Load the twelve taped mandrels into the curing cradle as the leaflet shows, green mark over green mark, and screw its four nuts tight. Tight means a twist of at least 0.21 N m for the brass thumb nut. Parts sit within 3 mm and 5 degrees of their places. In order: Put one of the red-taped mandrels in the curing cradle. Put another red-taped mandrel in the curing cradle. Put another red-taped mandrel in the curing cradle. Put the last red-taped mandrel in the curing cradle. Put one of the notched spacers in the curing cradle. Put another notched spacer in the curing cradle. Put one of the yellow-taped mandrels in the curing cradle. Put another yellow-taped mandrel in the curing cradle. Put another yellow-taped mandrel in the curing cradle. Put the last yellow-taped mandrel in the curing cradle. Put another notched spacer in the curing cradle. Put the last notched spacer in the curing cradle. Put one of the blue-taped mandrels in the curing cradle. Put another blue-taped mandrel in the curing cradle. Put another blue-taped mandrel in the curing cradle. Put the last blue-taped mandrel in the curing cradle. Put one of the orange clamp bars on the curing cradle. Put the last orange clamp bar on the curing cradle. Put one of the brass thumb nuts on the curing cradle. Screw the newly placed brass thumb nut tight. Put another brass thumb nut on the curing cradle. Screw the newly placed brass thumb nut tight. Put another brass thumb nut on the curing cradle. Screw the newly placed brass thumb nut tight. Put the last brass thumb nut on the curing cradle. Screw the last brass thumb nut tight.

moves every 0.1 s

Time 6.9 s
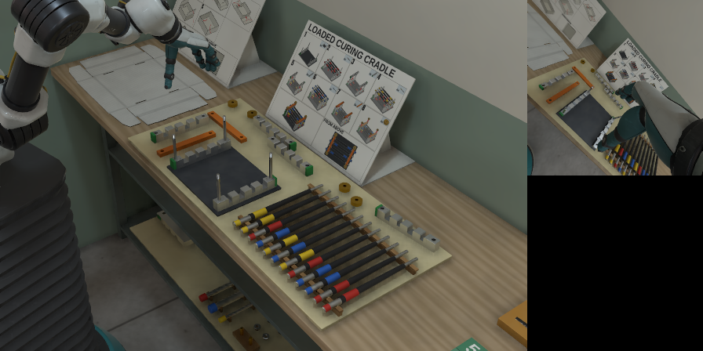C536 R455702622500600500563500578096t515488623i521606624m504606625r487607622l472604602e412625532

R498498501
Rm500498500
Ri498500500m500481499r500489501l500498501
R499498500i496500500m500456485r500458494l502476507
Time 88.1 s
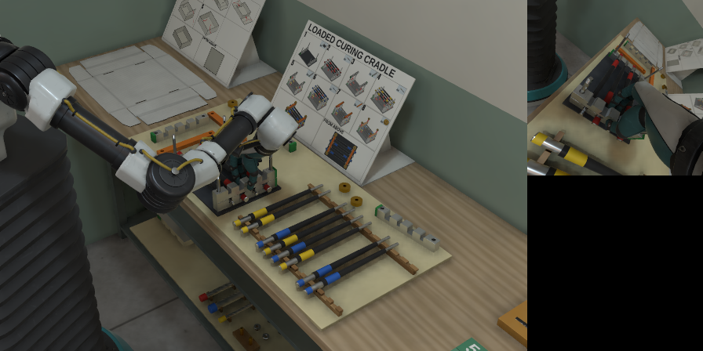C536 R487770610500600497438502578019t516528624i524562625m506561625r490543556l478542551e450716538

Rt500496500i500506500m500507500r500499502l500499502
Rr500499504l500499503
Rt500499500r500497505l501498506
Rt500501500r500499506l500499504
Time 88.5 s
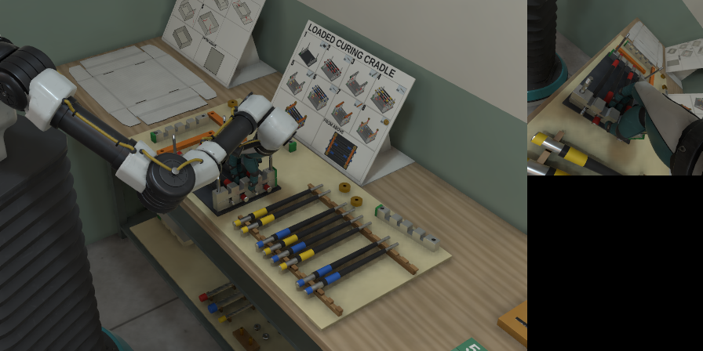C536 R487770610500600497437502578028t516525624i524568625m506568625r490540561l478540555e450716538

Rl500500503
Rr500501503l500500502
Rr500500502
Rt499500500r500500502
Rt499498500i499502500m500502500l501500501
R499494500t500497500i499503500m500503500
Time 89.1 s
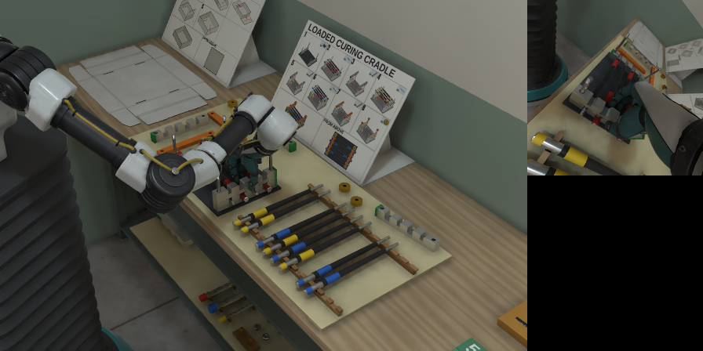C536 R487770610500600497437502578028t515525624i524568625m506568625r490541565l478540558e450716538

R498488500t500497500
R495481505l500499501
R491477513
R483478525
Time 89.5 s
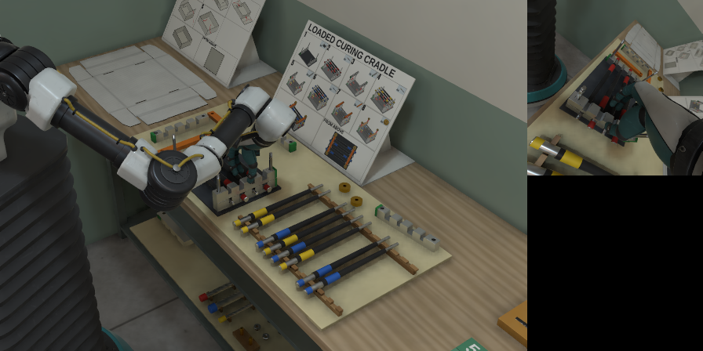C536 R486764613500600497437502578033t515523624i523571625m506571625r490541566l479539559e451714537

R476483536
R472489543501501500500
R470492546
R470495546
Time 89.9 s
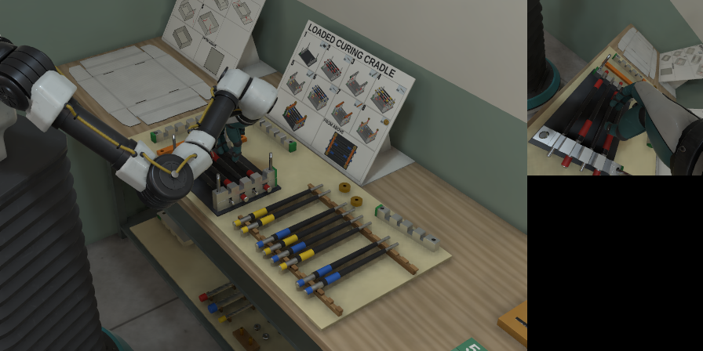C536 R475759629499600498438502579033t515523624i523571625m506571625r490541566l479539560e447724550

R470496546500501500500
R470497545501501500500
R470498544501501500500
R469499545
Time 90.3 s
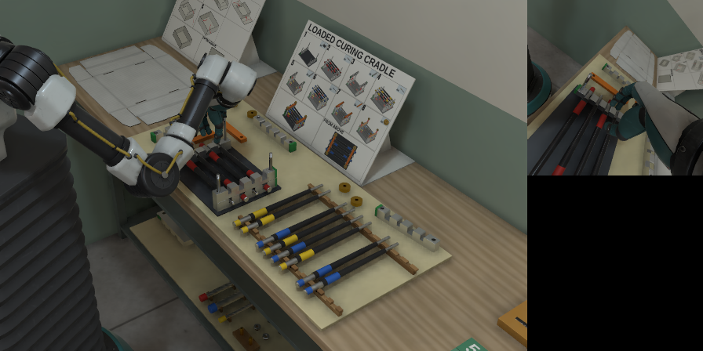C536 R463759648499600498439501579033t515523624i523571625m506571625r490541566l479539560e436735571

R469499545501501499500
R470500545501501499500
R470502545
R470505545
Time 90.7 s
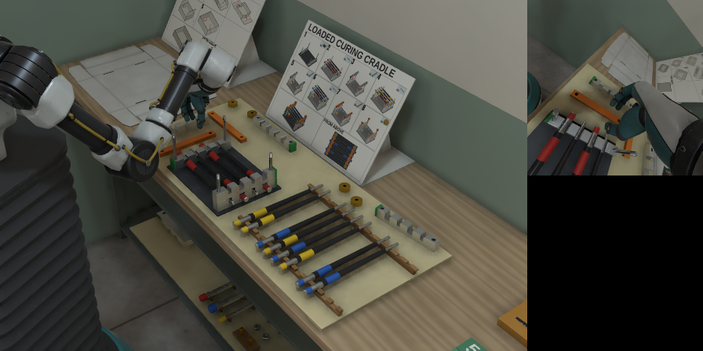C536 R452760664499600499440500580033t515523624i523571625m506571625r490541566l479539560e422738592

R471509543501501499500
R474513538
R478516531
R485517521
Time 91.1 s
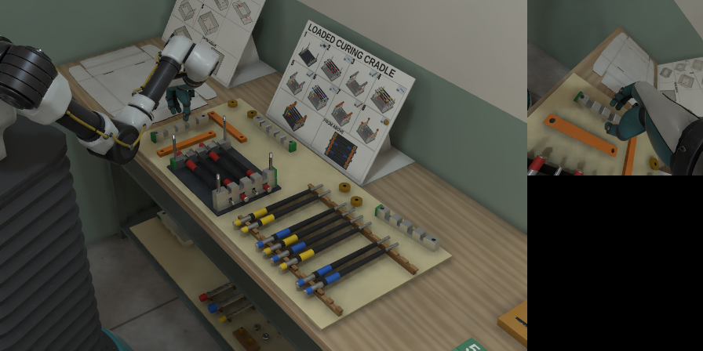C536 R440766683499600499441500581033t515523624i523571625m506571625r490541566l479539560e410736605

R491516511
R496511504501501500500
R498505501
hold
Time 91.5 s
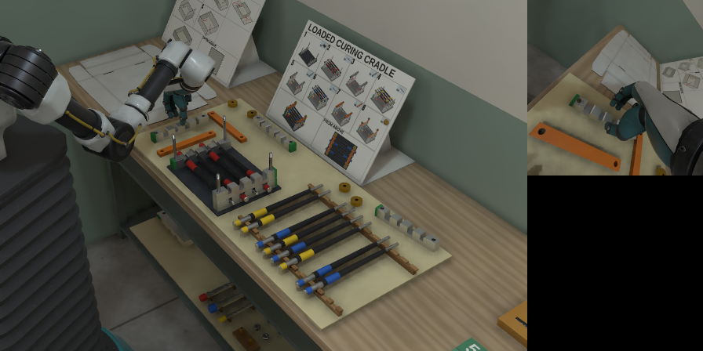C536 R438771686499600500441500581033t515523624i523571625m506571625r490541566l479539560e408736606

hold
hold
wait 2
R499504498
R500510498500500499500
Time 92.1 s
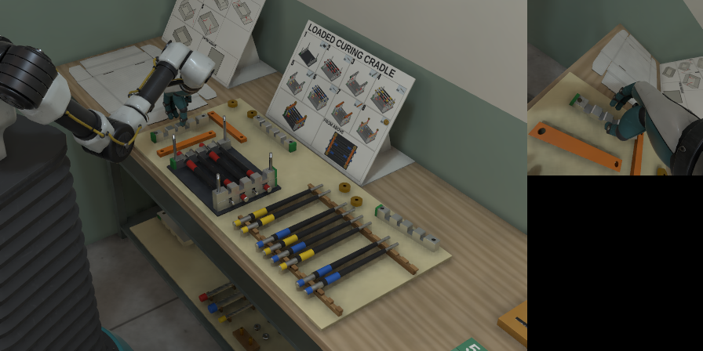C536 R438772685499600500441500581033t515523624i523571625m506571625r490541566l479539560e408736606

R500515498
R500514499
R499510499
R499506499
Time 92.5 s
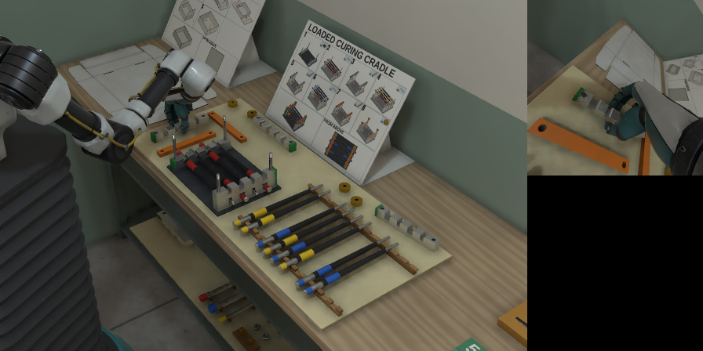C536 R439778685500600500441500581033t515523624i523571625m506571625r490541566l479539560e408737605

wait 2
R499498500
hold
Rt500505500i500496500m500496500
hold
